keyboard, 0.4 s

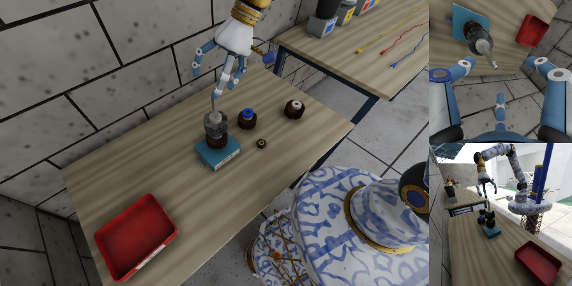R -14 335 408, -43 87 -24, -76 -49 -42, 97, tips 0 -56 147, 49 28 147, -49 28 146. Base. Camera 669, -4 83 56, 100 5 0

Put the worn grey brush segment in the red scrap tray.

> f70
